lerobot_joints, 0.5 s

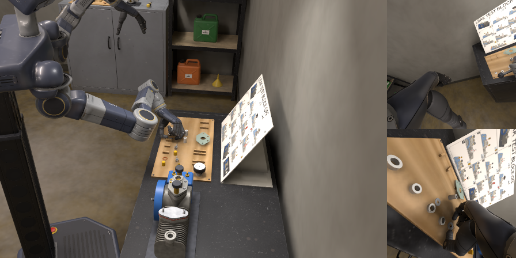R joints 1 65 -85 70 27 -113 78, 507 -75 1, -21 -45 -87, 90 -43 0, 15, tips 17 26 107, 17 68 108, 6 44 74, -10 40 66, -22 39 59. L joints 71 101 -42 103 91 -103 35, 422 299 359, 0 0 -100, -100 0 0, 96, tips 15 12 123, 21 -106 124, 4 -106 125, -13 -107 122, -28 -104 102. Torso joints 619. Base. Camera 155 -1294 887, 29 79 -55, 95 -32 4
{"right_j1.pos": 0.8, "right_j2.pos": 65.0, "right_j3.pos": -85.4, "right_j4.pos": 70.3, "right_j5.pos": 26.7, "right_j6.pos": -112.8, "right_j7.pos": 78.1, "right_grip.pos": 16, "right_thumb_x.pos": 17.1, "right_thumb_y.pos": 25.7, "right_thumb_z.pos": 106.6, "right_index_x.pos": 17.0, "right_index_y.pos": 68.4, "right_index_z.pos": 108.0, "right_middle_x.pos": 6.4, "right_middle_y.pos": 43.5, "right_middle_z.pos": 74.4, "right_ring_x.pos": -9.8, "right_ring_y.pos": 40.4, "right_ring_z.pos": 65.7, "right_little_x.pos": -21.7, "right_little_y.pos": 39.0, "right_little_z.pos": 59.4, "left_j1.pos": 71.1, "left_j2.pos": 101.3, "left_j3.pos": -42.3, "left_j4.pos": 103.0, "left_j5.pos": 90.9, "left_j6.pos": -103.1, "left_j7.pos": 34.6, "left_grip.pos": 100, "left_thumb_x.pos": 15.1, "left_thumb_y.pos": 12.0, "left_thumb_z.pos": 123.1, "left_index_x.pos": 21.1, "left_index_y.pos": -105.7, "left_index_z.pos": 124.2, "left_middle_x.pos": 4.0, "left_middle_y.pos": -106.2, "left_middle_z.pos": 125.3, "left_ring_x.pos": -12.5, "left_ring_y.pos": -106.9, "left_ring_z.pos": 121.5, "left_little_x.pos": -28.1, "left_little_y.pos": -104.4, "left_little_z.pos": 102.2, "t1.pos": 619.1, "forward.pos": 0.0, "left.pos": 0.0, "turn_left.pos": 0.0}

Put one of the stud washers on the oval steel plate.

{"right_j1.pos": -1.4, "right_j2.pos": 64.9, "right_j3.pos": -83.2, "right_j4.pos": 66.3, "right_j5.pos": 27.5, "right_j6.pos": -115.0, "right_j7.pos": 80.3, "right_grip.pos": 14, "right_thumb_x.pos": 17.5, "right_thumb_y.pos": 28.1, "right_thumb_z.pos": 106.6, "right_index_x.pos": 17.3, "right_index_y.pos": 65.9, "right_index_z.pos": 108.0, "right_middle_x.pos": 6.4, "right_middle_y.pos": 43.6, "right_middle_z.pos": 74.5, "right_ring_x.pos": -9.8, "right_ring_y.pos": 40.4, "right_ring_z.pos": 65.7, "right_little_x.pos": -21.5, "right_little_y.pos": 39.0, "right_little_z.pos": 59.4, "left_j1.pos": 71.1, "left_j2.pos": 101.3, "left_j3.pos": -42.3, "left_j4.pos": 103.0, "left_j5.pos": 90.9, "left_j6.pos": -103.1, "left_j7.pos": 34.6, "left_grip.pos": 100, "left_thumb_x.pos": 15.1, "left_thumb_y.pos": 12.0, "left_thumb_z.pos": 123.1, "left_index_x.pos": 21.1, "left_index_y.pos": -105.7, "left_index_z.pos": 124.2, "left_middle_x.pos": 4.0, "left_middle_y.pos": -106.2, "left_middle_z.pos": 125.3, "left_ring_x.pos": -12.5, "left_ring_y.pos": -106.9, "left_ring_z.pos": 121.5, "left_little_x.pos": -28.1, "left_little_y.pos": -104.4, "left_little_z.pos": 102.2, "t1.pos": 619.1, "forward.pos": -0.1, "left.pos": 0.0, "turn_left.pos": 0.0}
